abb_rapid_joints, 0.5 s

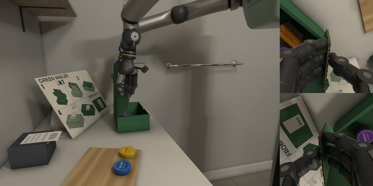R joints 79 10 -101 37 -59 0 -45, 748 -152 189, 25 7 -97, -93 28 -22, 0, tips 0 -10 144, 23 4 146, 0 5 146, -23 7 146. L joints 82 14 -102 68 -70 -11 29, 633 91 196, 15 4 -99, 40 91 10, 0, tips 0 9 143, 23 -6 146, 0 -7 146, -23 -7 146. Torso joints 927. Base. Camera 416 783 355, 21 -95 -22, -98 -21 -2
T_ROB_R: MoveAbsJ [79.1,10.2,-101.2,36.7,-58.7,0.3,-45.4], vmax, fine, tool0;
T_ROB_R: g_MoveTo 0.0;
T_ROB_R: Set_thumb [0.0,-10.2,144.0];
T_ROB_R: Set_index [23.0,3.8,146.0];
T_ROB_R: Set_middle [0.0,5.5,146.0];
T_ROB_R: Set_ring [-23.0,7.3,145.8];
T_ROB_L: MoveAbsJ [81.6,14.1,-102.1,67.6,-70.1,-10.8,29.4], vmax, fine, tool0;
T_ROB_L: g_MoveTo 0.0;
T_ROB_L: Set_thumb [0.0,8.6,143.4];
T_ROB_L: Set_index [23.0,-5.8,145.8];
T_ROB_L: Set_middle [0.0,-6.6,146.0];
T_ROB_L: Set_ring [-23.0,-7.5,145.9];
Set_torso [927.3];
Set_base [0.0,0.0,0.0];

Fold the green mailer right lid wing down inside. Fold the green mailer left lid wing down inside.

T_ROB_R: MoveAbsJ [77.1,6.4,-92.5,30.5,-66.7,-6.4,-20.1], vmax, fine, tool0;
T_ROB_R: Set_thumb [0.0,12.1,131.2];
T_ROB_R: Set_index [23.0,-6.3,141.0];
T_ROB_R: Set_middle [0.0,-7.9,140.1];
T_ROB_R: Set_ring [-23.0,-4.5,140.8];
T_ROB_L: MoveAbsJ [77.4,14.2,-94.1,67.5,-72.5,-15.6,58.1], vmax, fine, tool0;
T_ROB_L: Set_thumb [0.0,-13.0,130.8];
T_ROB_L: Set_index [23.0,3.6,141.1];
T_ROB_L: Set_middle [0.0,5.2,140.1];
T_ROB_L: Set_ring [-23.0,5.1,140.6];
Set_base [0.0,0.1,0.0];
